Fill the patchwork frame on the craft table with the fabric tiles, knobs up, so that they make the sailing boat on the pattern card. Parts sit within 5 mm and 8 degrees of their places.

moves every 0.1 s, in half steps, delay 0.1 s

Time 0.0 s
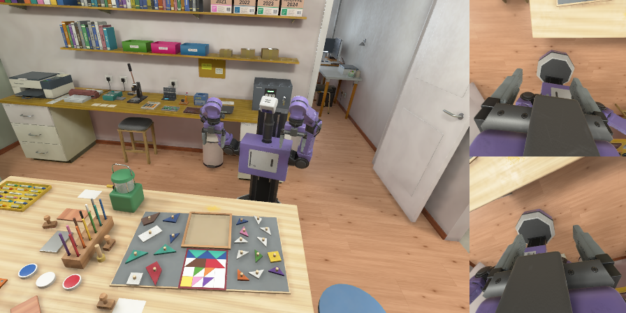C531 R478663549500600500405500530094e464648621 L576649520500600500405500530094e617640578

hold
R500498500 L500498500
R500494500e500494500 L500494500e500494500
R500486500e500486500 L500486500e500486500
R500476500e499476502 L500476500e502476501
R500468500e499468502 L500468500e500468500
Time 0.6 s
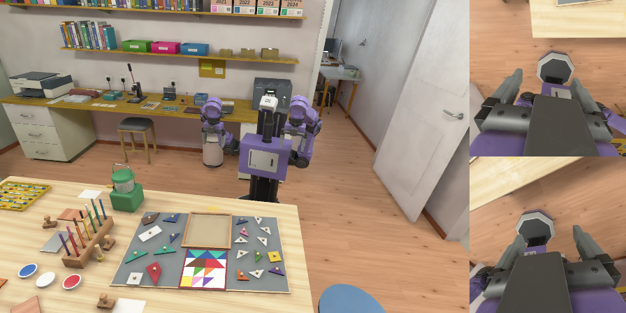C531 R478662549500600500405500530094e465647621 L576648520500600500405500530094e617638578

R500460500e499460502 L500460500e500460500
R500454500e500454500 L500452500e500452500
R502446501e501446498 L500444500e497448500
R502438501e506442500 L500438500e484444510
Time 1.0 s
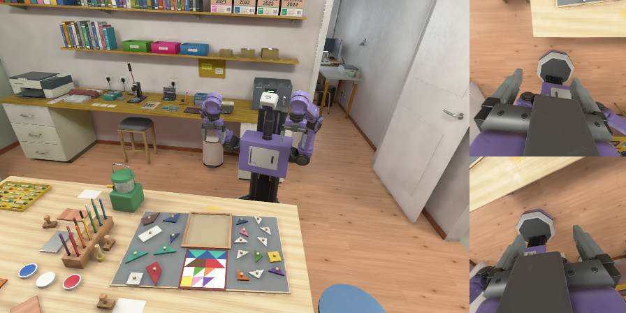C531 R478655549500600500405500530094e465639621 L576641520500600500405500530094e616630578

R502430501e511438499 L500432500e471442518
R500432500e508438499 L500432500e478440516
R499436502e506440500 L500436500e491440508
R500440500e501442498 L500438500e499442502
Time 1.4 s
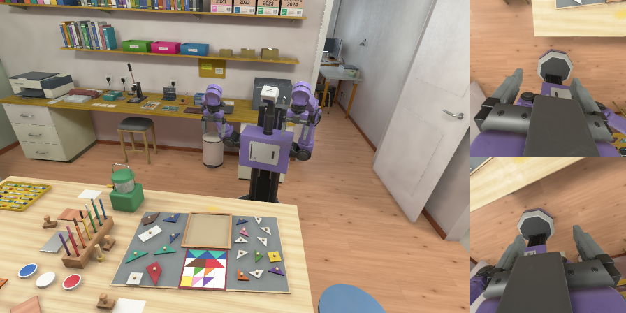C531 R478645549500600500405500530094e466631621 L576631520500600500404500530094e613623580

R500442500e500442500 L500440500e503442500
R500440500e501442498 L500438500e500442503
R500442500e500442500 L500438500e502442501
R500440500e500442500 L500438500e502442501
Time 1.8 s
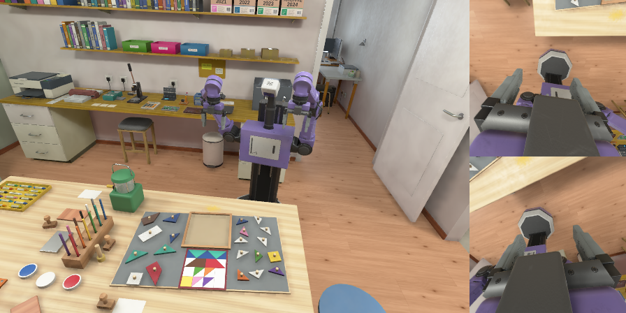C531 R478635549500600500405500530094e466621621 L576621520500600499405500530094e613613580

R500442500e500442500 L500440500e503442500
R500440500e500442500 L500440500e502442501
R500440500e503442500 L500438500e500442500
R500438500e503440500 L500438500e499442502
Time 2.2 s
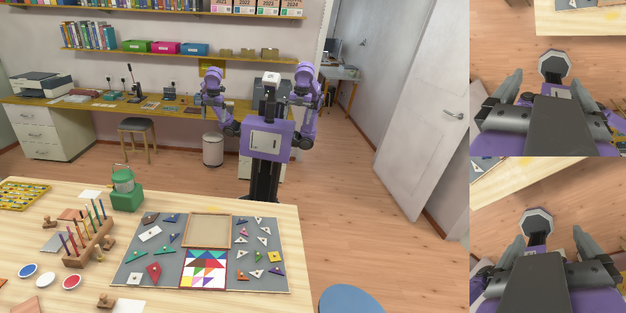C531 R478625549500600500405500530094e466611621 L576611520500600499405500530094e613603580

R500442500e500442500 L500440500e504442498
R500442500e500442500 L500440500e503442500
R500442500e500442500 L500440500e503442500
R500440500e501442498 L500438500e499442502
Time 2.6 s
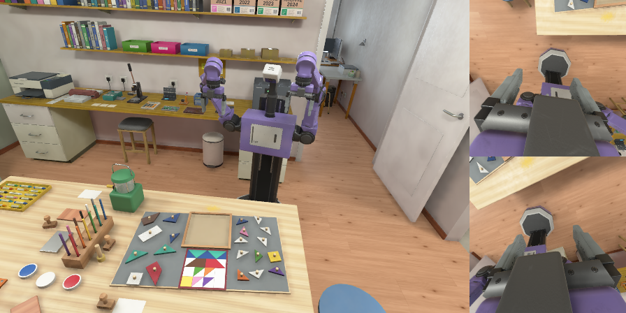C531 R478615549500600500405500530094e466601621 L576601520500600499405500530094e613593580

R502438501e503440500 L500436500e497442503
R502438501e503440500 L500436500e497442503
R502442501e500442500 L500440500e504442498
R500442500e497444500 L500442500e505442497
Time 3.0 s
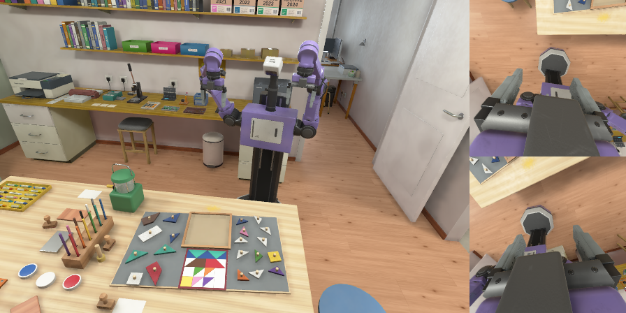C531 R478604549500600500405500530094e466589621 L576590520500600499405500530094e613580580

R500440500e501442498 L500440500e500442500
R500438500e501442498 L500438500e499442502
R500440500e501442498 L500438500e500442500
R500440500e500442500 L500438500e501442498
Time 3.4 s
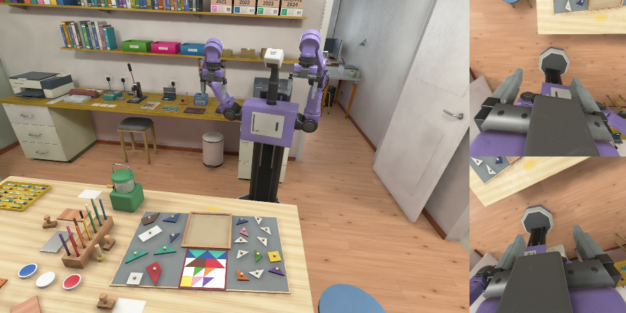C531 R478595549500600500405500530094e466581621 L576581520500600499405500530094e613573580

R500440500e503442500 L500438500e500442500
R500440500e503440500 L500438500e500442500
R500440500e500442500 L500440500e503442500
R500440500e500442500 L500440500e503442500
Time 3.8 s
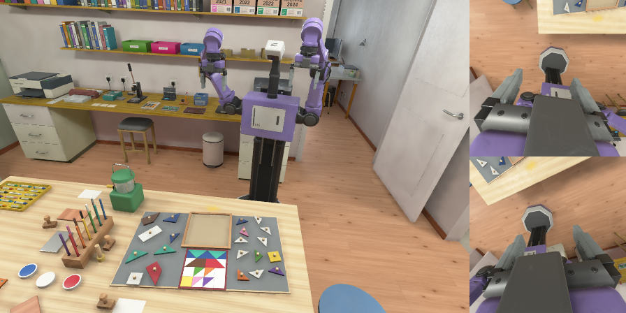C531 R478584549500600500405500530094e466569621 L576570520500600499405500530094e613560580

R500442500e498442499 L500440500e504442498
R500440500e502442501 L500438500e500442500
R500440500e500442500 L500440500e500442500
R502444501e497444500 L500442500e507442495
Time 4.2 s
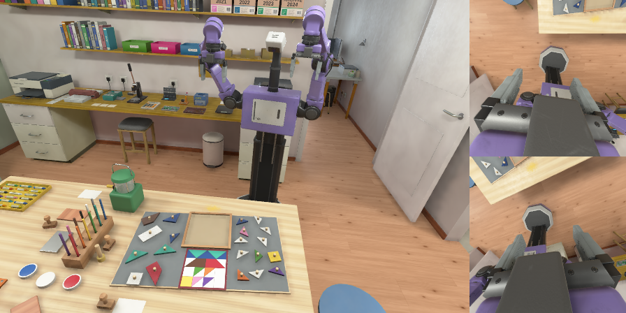C531 R478575549500600500405500530094e466561621 L576561520500600499405500530094e613553580

R502450501e492446501 L500448500e524444484
R500458500e489454501 L501456498e527450484
R500466500e493462502 L501466498e519460490
R500474500e497474500 L501476498e508472497
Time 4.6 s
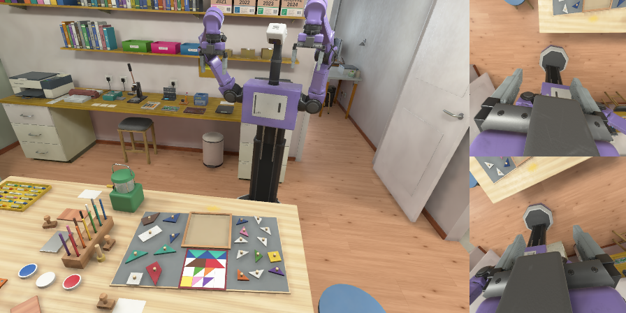C531 R478566549500600500405500530094e465552621 L576552520500600500405500530094e616543579

R500484500e500484500 L500484500e503484500
hold
hold
R500498500
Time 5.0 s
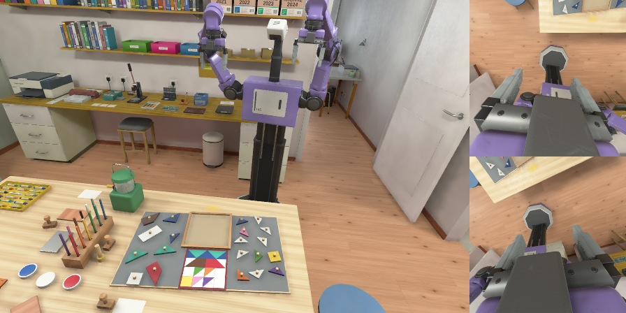C531 R478563549500600500405500530094e464549621 L576549520500600500405500530094e617540578

hold
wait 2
B501500499
B506500494
B514500485
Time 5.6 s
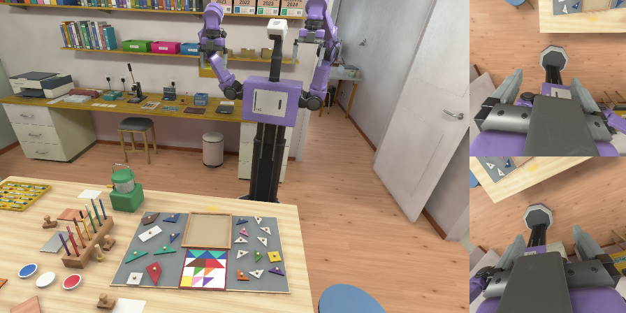C531 R478563549500600500405500530094e464549621 L576549520500600500405500530094e617540578

B525499474
R494502492 L494502492 B534499463
B543498455
L491502492 B550498448
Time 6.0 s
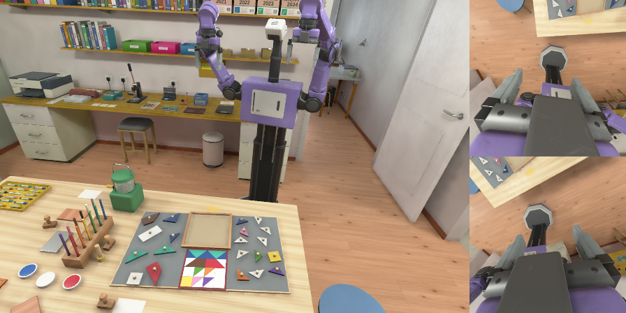C531 R470562547500600500407500536094e461549619 L567549512500600500407500536094e610540566

R496502499 B557497441
B562496435
B567496429
R494500500 L494500500 B570495427
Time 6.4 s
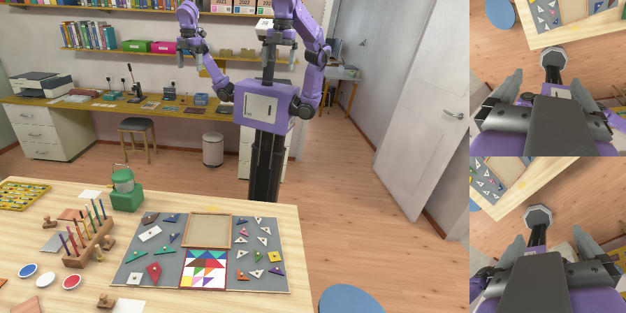C531 R445563543500600500415500553094e448549615 L533549489500600500415500553094e582540531

B573495425
B573495423
B573495425
L499500504 B571495426
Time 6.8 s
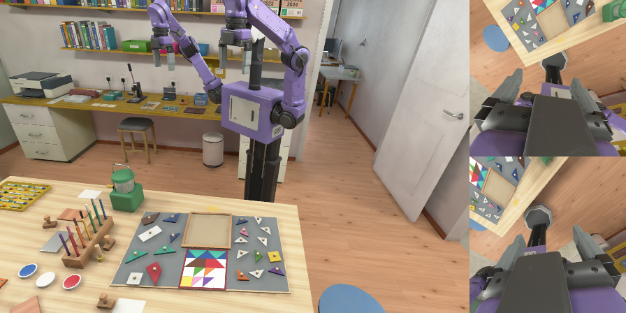C531 R419563542500600500427500568094e439549614 L495549474500600500427500568094e557540509

B568495430
B563496435
B557496441
B550497448
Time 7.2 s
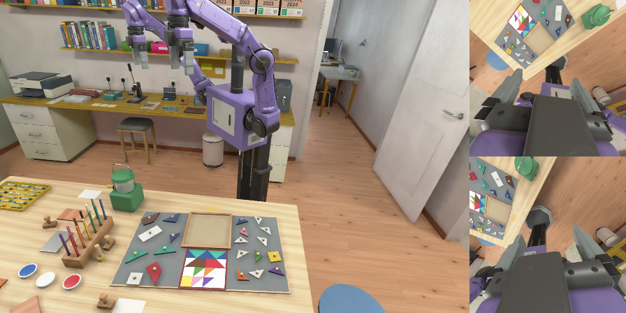C531 R389563550500600500444500583094e424549615 L448549465500600500444500583094e512540484

B543497455
L507496504 B535498465
R507498501 B526498475
B516499486
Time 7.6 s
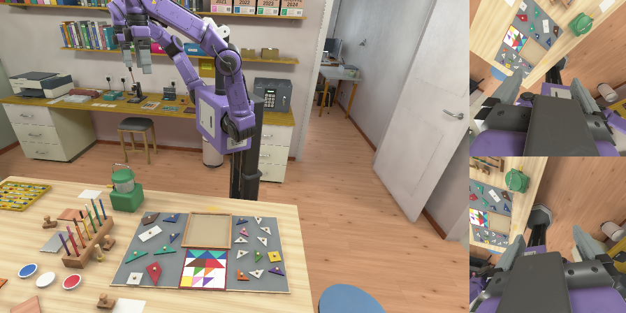C531 R374563557500600500455500590094e417549616 L421549466500600500456500590094e490540476

R507498498 L510498498
B501499502
B501499510
B502499519
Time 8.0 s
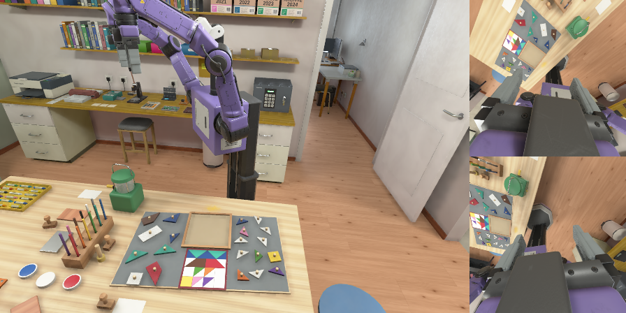C531 R372563556500600500456500590094e415549615 L419549465500600500456500590094e489540475

B503499531
R494502495 L494502495 B503499540
B505499549
B505499557
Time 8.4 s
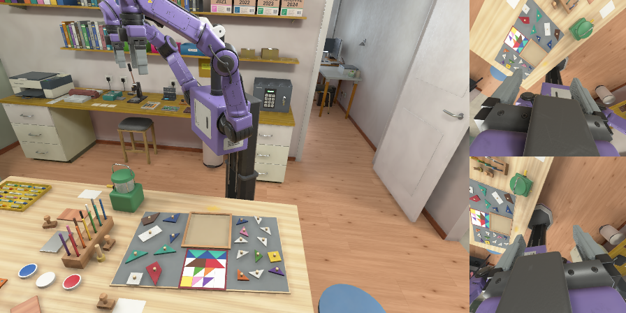C531 R371563547500600500449500586094e410549609 L425549459500600500449500586094e494540475

R505498497 B506499565
B506499571
L503500500 B507499576
B507499582
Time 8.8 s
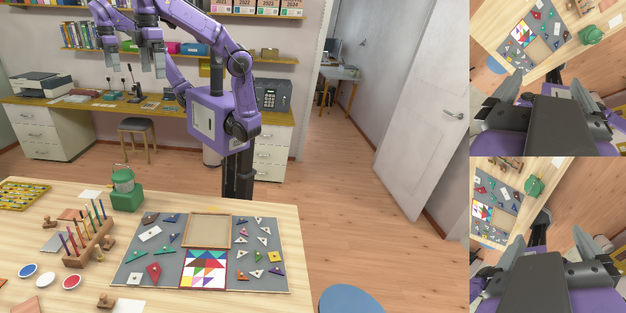C531 R373563520500600500433500574094e397548587 L443549446500600500433500574094e509540475

B508500586
B508500588
R504498498 B509500589
B508500590
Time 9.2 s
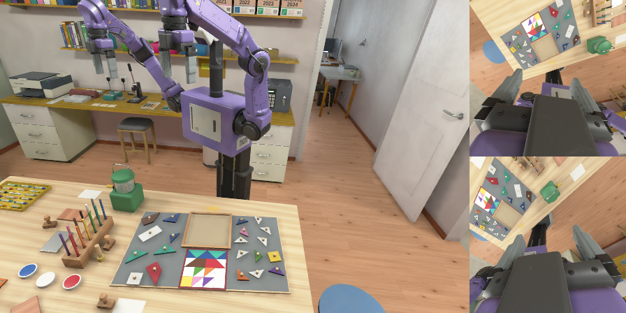C531 R381563491500600500418500557094e388548561 L467549435500600500418500557094e524540479

B508500589
B508499587
B509499583
B508499580
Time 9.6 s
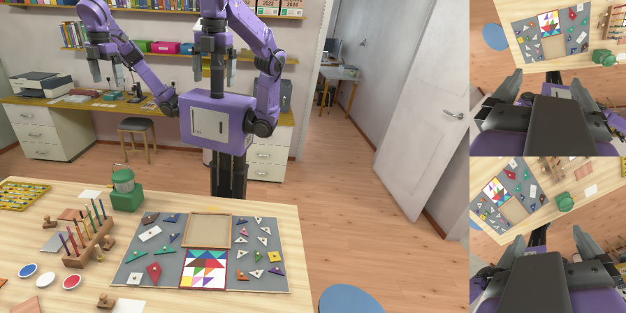C531 R396563464500600500406500535094e387548534 L493549430500600500406500535094e538540487

B507499576
B507499569
B506499561
R497500503 B506499554
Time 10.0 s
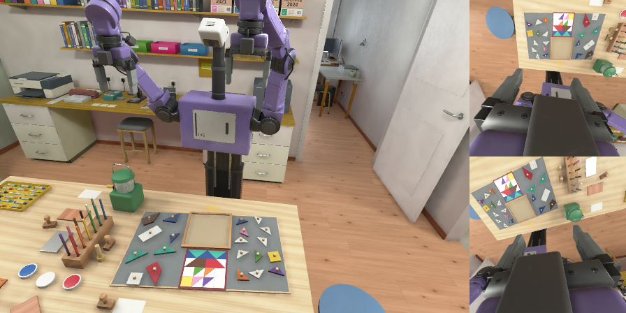C531 R413563444500600500401500516094e390548512 L515549431500600500401500516094e547540495

B505499545
L497498500 B504499535
L496500499 B503499526
R497498503 B502499515
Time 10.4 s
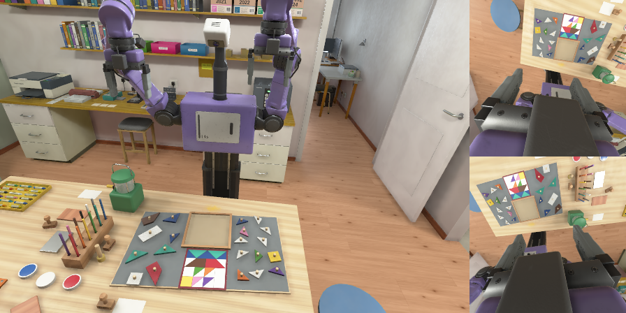C531 R425563435500600500400500503094e393548500 L528549433500600500400500503094e551540500

L496500502
hold
R497500503
hold
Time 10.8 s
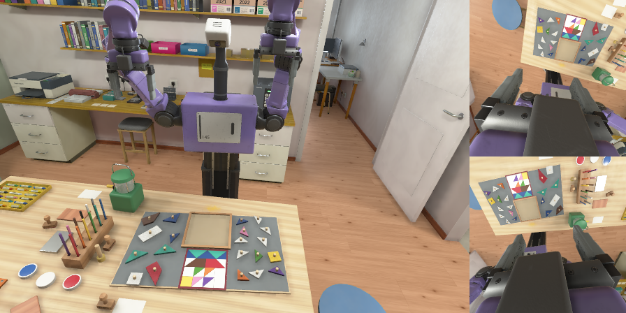C531 R427563433500600500400500502094e394548499 L529549434500600500400500502094e552540501

hold
hold
hold
hold
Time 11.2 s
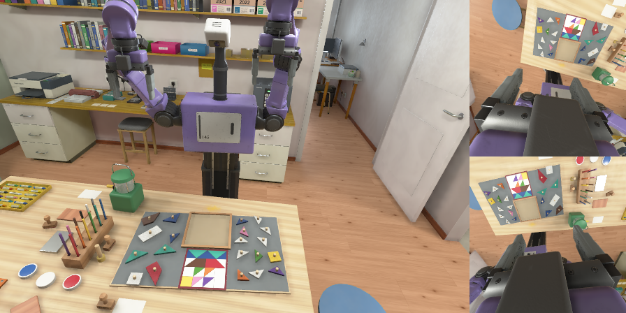C531 R426563434500600500400500502094e393548499 L529549434500600500400500502094e552540501

hold
B500500500
L501504498501498498500
L502514494503494497500
L506530487507488492500
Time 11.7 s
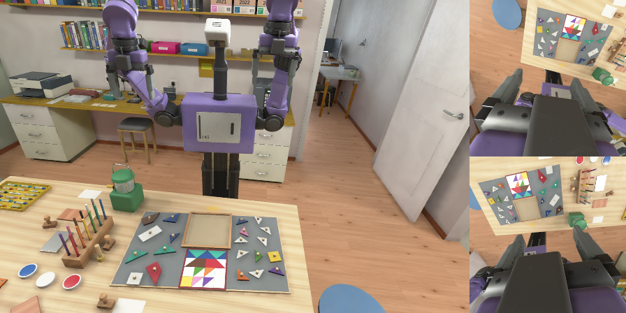C531 R426563434500600500400500502094e393548499 L529550434501600501400501501094e551540501

L509550481511482488500e506506481
L512568474514476483500e508508473
L516586469516472479500e512512468
L519604466515468473500e509514463
